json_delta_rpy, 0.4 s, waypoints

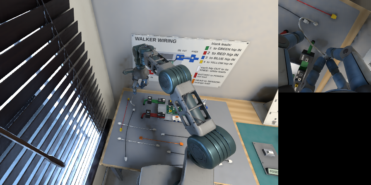R 636 289 169, 0 -1 -100, 94 -34 0, 70, tips 0 -70 158, 18 0 160, 0 18 158, -10 0 158. Base. Camera 17 178 805, 65 13 -75, 19 -98 0

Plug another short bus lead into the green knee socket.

{"arm": {"position": {"x": -26.5, "y": -36.5, "z": -31.4}, "rotation": {"roll": 0.1, "pitch": 0.0, "yaw": 19.3}, "index": {"index_x": -6.3, "index_y": 0.0, "index_z": -2.6}, "middle": {"middle_x": 0.0, "middle_y": -0.5, "middle_z": -0.1}, "ring": {"ring_x": 8.0, "ring_y": 0.0, "ring_z": -4.1}}}
